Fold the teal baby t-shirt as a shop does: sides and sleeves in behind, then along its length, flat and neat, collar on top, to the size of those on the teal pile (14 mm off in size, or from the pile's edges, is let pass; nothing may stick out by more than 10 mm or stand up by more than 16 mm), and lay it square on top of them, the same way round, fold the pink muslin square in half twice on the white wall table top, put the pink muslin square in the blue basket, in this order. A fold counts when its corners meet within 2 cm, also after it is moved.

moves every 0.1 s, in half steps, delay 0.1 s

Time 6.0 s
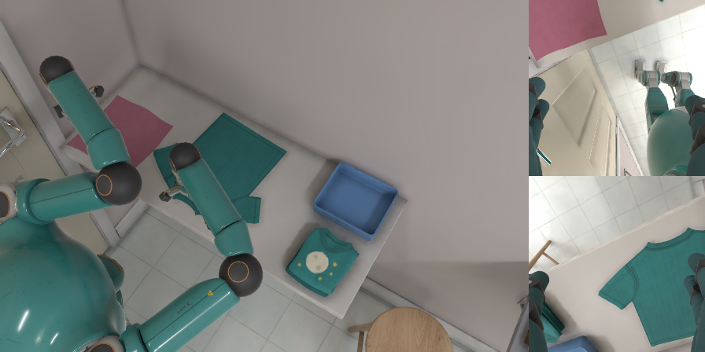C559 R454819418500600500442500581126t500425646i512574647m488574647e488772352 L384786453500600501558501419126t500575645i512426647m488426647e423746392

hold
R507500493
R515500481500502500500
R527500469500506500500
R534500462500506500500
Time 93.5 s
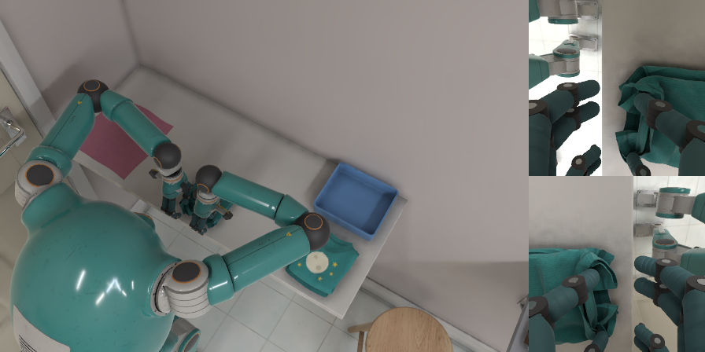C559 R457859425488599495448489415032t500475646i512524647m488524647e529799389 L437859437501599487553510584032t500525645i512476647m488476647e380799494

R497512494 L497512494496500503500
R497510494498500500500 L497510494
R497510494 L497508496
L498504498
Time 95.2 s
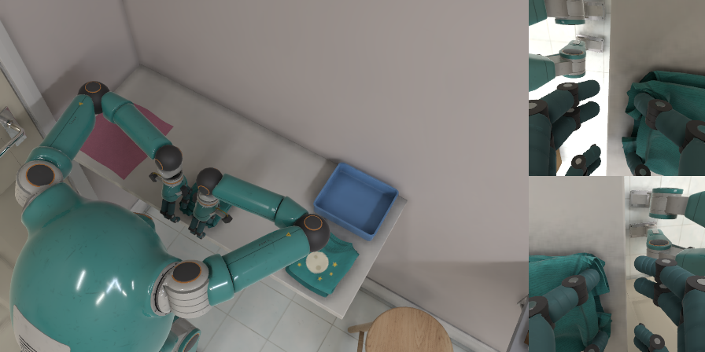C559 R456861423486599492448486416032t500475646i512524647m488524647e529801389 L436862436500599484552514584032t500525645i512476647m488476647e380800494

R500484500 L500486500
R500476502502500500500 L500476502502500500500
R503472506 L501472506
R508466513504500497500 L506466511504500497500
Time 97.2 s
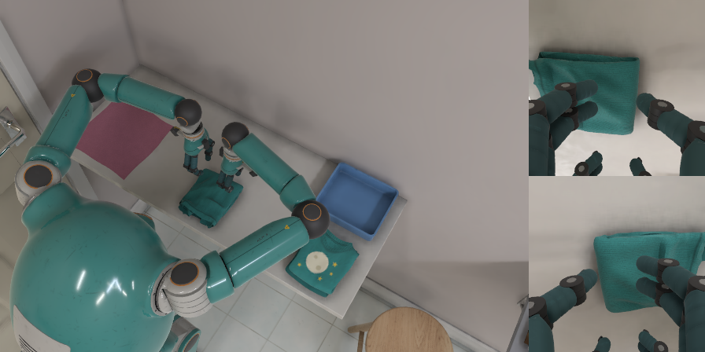C559 R477844454493600503448499415036t500473646i512526647m488526647e528789393 L454845467506600495553501585036t500527645i512474647m488474647e379788495

hold
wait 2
R500504502 L500502502
R501506504 L503506504
R501512506498500502500 L503512504498500500500
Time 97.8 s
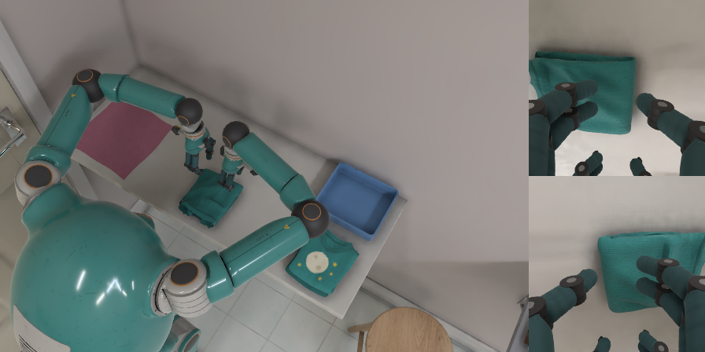C559 R477844455493600504447500415036t500473646i512526647m488526647e527789393 L454845468506600496553500585036t500527645i512474647m488474647e379789495

R503518508494500503500 L505518505494500503500
R506524509492500503500 L505524507493500505500
R506526509493500505500 L508528509493500505500
R506530509493500505500 L508530509493500505500
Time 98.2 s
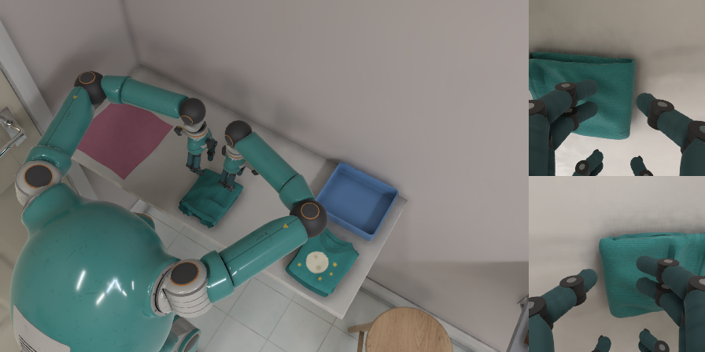C559 R478848456491600500448496415036t500473646i512526647m488526647e526792395 L455849469504600492553504585036t500527645i512474647m488474647e380791495

R504534510491500506500 L507534507491500506500
R504536510491500506500 L505534507490500504500
R503536508493500505500 L505536507490500504500
R505534505493500505500 L503532506493500505500
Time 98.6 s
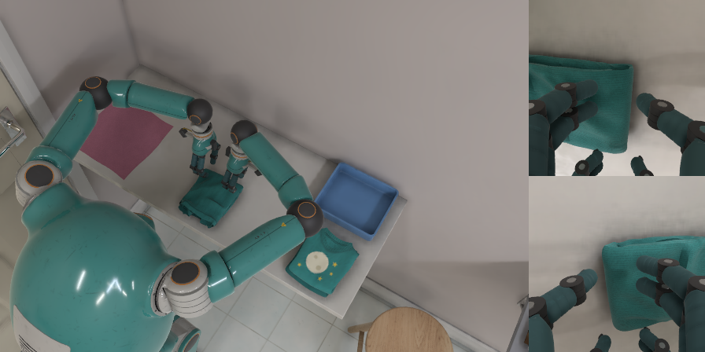C559 R479855458487599494448488415036t500473646i512526647m488526647e525796397 L456856471500599486553512584036t500527645i512474647m488474647e383796494

R503530506493500505500 L503530504493500505500
R501526504492500503500 L502526502494500503500
R500522502494500503500 L502522502494500503500
R500514500 L500514502
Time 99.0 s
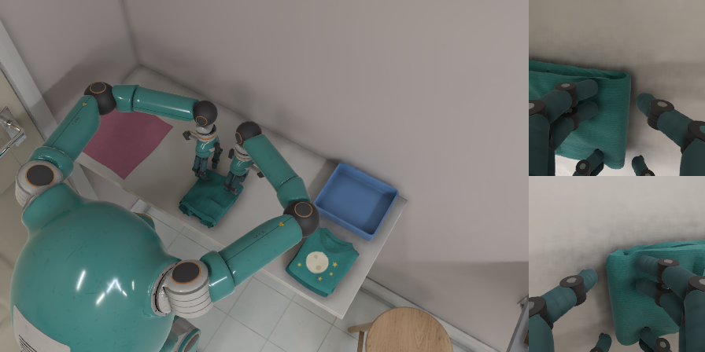C559 R479862459483598488449481416036t500473646i512526647m488526647e523801399 L457862471497598480552518583036t500527645i512474647m488474647e384800493

R502510500498500500500 L500510500498500502500
hold
hold
Ri500499499
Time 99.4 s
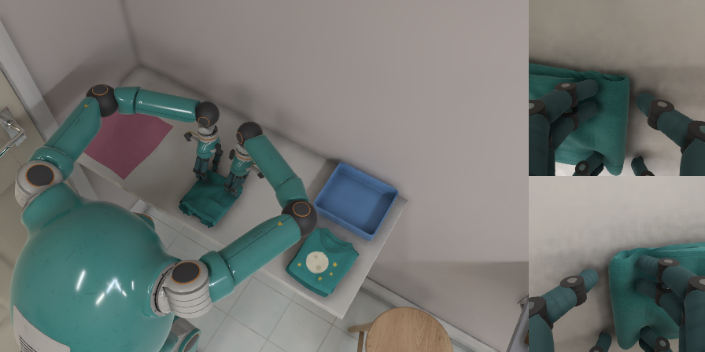C559 R479863459483598487449479417036t500473645i512526647m488526647e522802400 L457864471495598478552521583036t500527645i512474647m488474647e385802492

hold
Rt500503501i500495500m500496500 Lt500496500i500504500m500504500
R499504496496502503500t500511500i500489500m500489500 L498502498498500500500t500489500i500511500m500511500
R497504494494502503500t500508498i500494499m500494499 L497502496494500503500t500492498i500506499m500506499
R495504493493500505500t500519492i500485495m500484495 L497502494492500503500t500481493i500515495m500515495
